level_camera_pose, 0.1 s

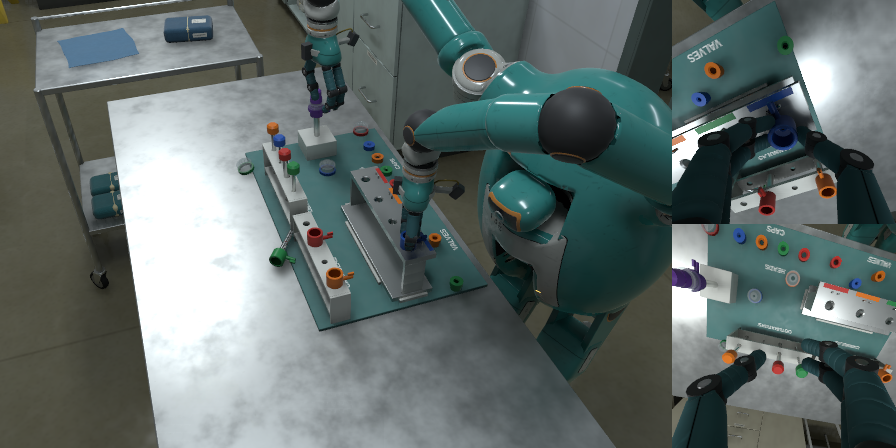R -28 673 1174, -1 100 0, 59 0 -81, 38, tips 0 -28 146, 12 27 147, -12 27 146. L 140 809 897, -3 100 -1, -13 -1 -99, 22, tips 0 20 145, 12 -17 145, -12 -20 145. Base. Camera 945, 0 65 76, 100 0 0
R493668544499600500559500419038t500500500i500500500m500500500 L535702474497600499487499401022t500500500i500500500m500500500 B500500500

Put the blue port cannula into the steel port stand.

L535706474497600499487499401006t500474487i500517493m500519492
